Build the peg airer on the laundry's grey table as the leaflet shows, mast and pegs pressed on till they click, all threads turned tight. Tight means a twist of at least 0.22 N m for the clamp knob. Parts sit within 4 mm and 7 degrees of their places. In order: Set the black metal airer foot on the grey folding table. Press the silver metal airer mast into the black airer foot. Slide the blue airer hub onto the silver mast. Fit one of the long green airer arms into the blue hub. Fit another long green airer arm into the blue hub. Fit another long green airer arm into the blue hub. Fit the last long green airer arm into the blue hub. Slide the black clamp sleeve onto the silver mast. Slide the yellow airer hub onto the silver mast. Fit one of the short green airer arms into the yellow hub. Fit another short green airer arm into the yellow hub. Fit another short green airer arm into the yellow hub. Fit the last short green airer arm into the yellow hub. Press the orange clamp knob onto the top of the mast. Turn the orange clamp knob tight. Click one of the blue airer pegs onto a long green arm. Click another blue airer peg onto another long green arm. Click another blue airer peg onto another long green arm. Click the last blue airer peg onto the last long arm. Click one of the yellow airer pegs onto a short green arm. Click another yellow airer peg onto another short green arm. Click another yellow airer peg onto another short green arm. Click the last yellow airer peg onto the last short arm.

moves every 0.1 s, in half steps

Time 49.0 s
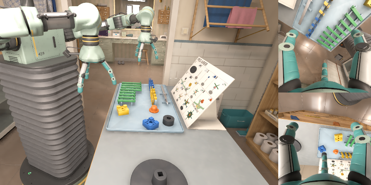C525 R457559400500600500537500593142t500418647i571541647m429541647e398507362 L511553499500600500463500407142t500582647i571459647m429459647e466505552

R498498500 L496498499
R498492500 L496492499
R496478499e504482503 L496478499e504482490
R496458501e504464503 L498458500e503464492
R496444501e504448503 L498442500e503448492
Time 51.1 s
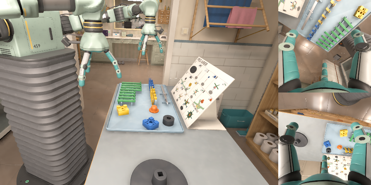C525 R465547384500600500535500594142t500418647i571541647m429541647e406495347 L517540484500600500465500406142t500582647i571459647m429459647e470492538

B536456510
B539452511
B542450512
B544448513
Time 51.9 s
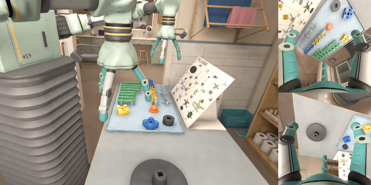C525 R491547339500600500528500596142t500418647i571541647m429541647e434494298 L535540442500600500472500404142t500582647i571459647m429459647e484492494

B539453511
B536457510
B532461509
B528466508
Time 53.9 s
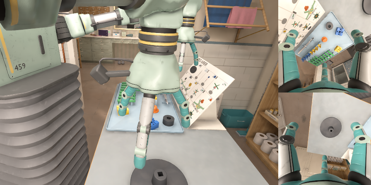C525 R508546313500600500524500597142t500418647i571541647m429541647e455494267 L548540419500600500476500403142t500582647i571459647m429459647e495492465

R503494507500502500500t500506500i495497500m505497500
R509494516500506500500t500512500i490494500m510494500
R521516532500512500500i490494500m510494500
R531550544500518500500t500509499i491495499m509495499
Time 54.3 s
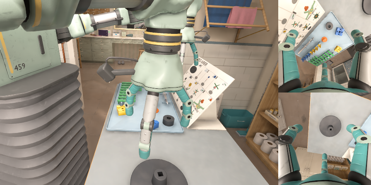C525 R510547315500600500527500596127t500428647i562536647m438536647e457494269 L548540418500600500476500403142t500582647i571459647m429459647e495492465

R539590554500522500500t500506500i491495500m509495500
R543618558500524498500t500506500i490495500m510495500
R539636556500522498500t500506500i490494500m510494500
R532642548500520498500t500507500i490494500m510494500
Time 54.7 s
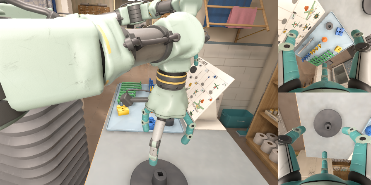C525 R519569326499600500541500591102t500437647i550529647m450529647e465507278 L548540419500600500476500403142t500582647i571459647m429459647e495492465

R522634534500516498500t500507500i490494500m510494500
R514620523500510498500t500508500i490494500m510494500
R506594513t500508500i490494500m510494500
R501566506t500509500i496498500m504498500
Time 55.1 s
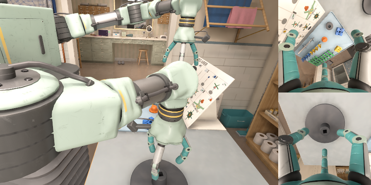C525 R522587330500600500546500589081t500445647i540523647m460523647e468522284 L548540419500600500476500403142t500582647i571459647m429459647e495492465

R498536502t500509500i496497500m504497500
Rt500510500i497498500m503498500
Rt500502500i495497499m505497499
Rt500511498i483490495m517490495
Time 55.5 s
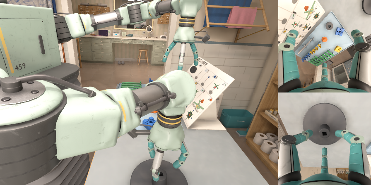C525 R522592331500600500546500589068t500456647i535520647m465520647e468525285 L548540419500600500476500403142t500582647i571459647m429459647e495492465

Rt500502500i498499500m502499500
Rt500512498i489494497m511494497
Rt500500501i508505502m492505502
R496496497
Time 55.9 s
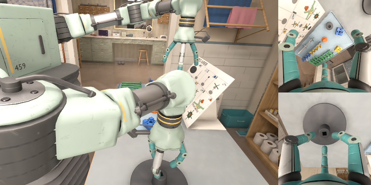C525 R522592331500600500546500589052t500463646i528516645m472516645e468525285 L548540419500600500476500403142t500582647i571459647m429459647e495492465

R494494497t500496501
hold
hold
hold
R498514500500502500500
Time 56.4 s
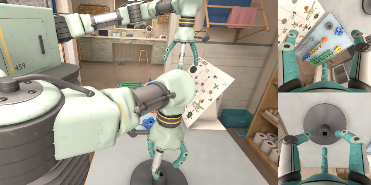C525 R521592330500600500546500589063t500460647i534520646m466520646e468525284 L548540419500600500476500403142t500582647i571459647m429459647e495492465

R498532500
R496550499
R496558499
R496556499
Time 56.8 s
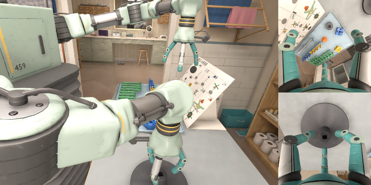C525 R522599330500600500547500588064t500460647i534520646m466520646e468530285 L548540419500600500476500403142t500582647i571459647m429459647e495492465

R496546499
R496526497
hold
hold
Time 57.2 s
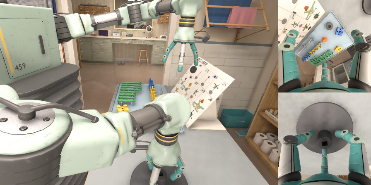C525 R521606330500600500547500588064t500460647i534520646m466520646e467534286 L548540419500600500476500403142t500582647i571459647m429459647e495492465

Rt500504500i497498500m503498500
R498498500t500505500i496498500m504498500
Rt500505500
Rt500505500i496498500m504498500
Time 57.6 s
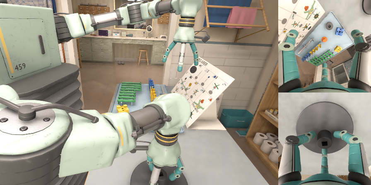C525 R522606330500600500547500588055t500465647i531518646m469518646e467534286 L548540419500600500476500403142t500582647i571459647m429459647e495492465

Rt500505500i496498500m504498500
Rt500505500i496498500m504498500
Rt500505500i496498500m504498500
Rt500505500i496498500m504498500
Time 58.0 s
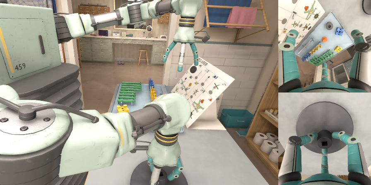C525 R522606330500600500547500588046t500470647i527516646m473516646e467534286 L548540419500600500476500403142t500582647i571459647m429459647e495492465

Rt500505500i496498500m504498500
Rt500505500i496498500m504498500
Rt500499500i496498500m504498500
Rt500499499i501500500m501499500
Rt500511496i488493495m511493495
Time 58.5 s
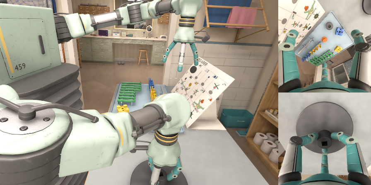C525 R521606330500600500547500588040t500472647i524515647m476514647e467534286 L548540419500600500476500403142t500582647i571459647m429459647e495492465

Rt500520492i479487489m521487489
Rt500521491i476486487m523487487
Rt500521490i475485486m526485485
Rt500523489i473483484m528484483
Rt500525487i471481481m531482480
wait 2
R498482498i472482481
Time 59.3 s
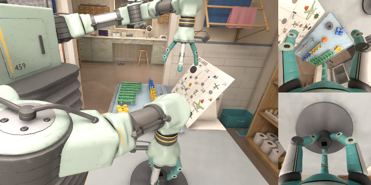C525 R521606331500600500547500588033t500477646i521513645m478513646e467534286 L548540419500600500476500403142t500582647i571459647m429459647e495492465

R496468499
R491450507500496498500
R482434519500490498500
R467432549500480498500
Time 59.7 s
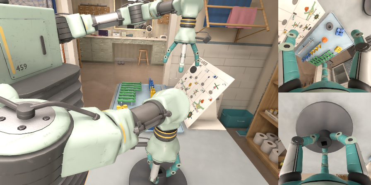C525 R520602332500600500545500590032t500477646i521512646m479514646e467532285 L549541418500600500476500403142t500582647i571459647m429459647e495492465

R450430575500472498500
R435450594500464500500
R432464602500460500500
R432476600500460500500
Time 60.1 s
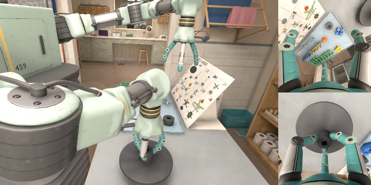C525 R510597348500600500524500597032t500477646i522512646m479514646e470528289 L548540419500600500476500403142t500582647i571459647m429459647e495492466

R433482596502460500500
R439482585502464500500
R447484572502470500500
R463490550500480498500
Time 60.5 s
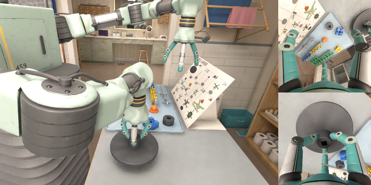C525 R501597362500600500506500600032t500477646i522512646m479514646e473529297 L548540419500600500476500403142t500582647i571459647m429459647e495492465

R477498528500488498500
R488498510
hold
hold
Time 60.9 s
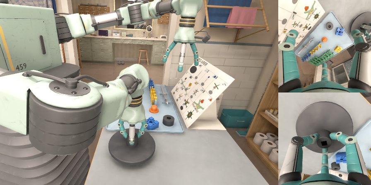C525 R499600365500600500500500600032t500477646i522512646m479514646e473531300 L548540419500600500476500403142t500582647i571459647m429459647e495492465

R496480499
hold
hold
hold
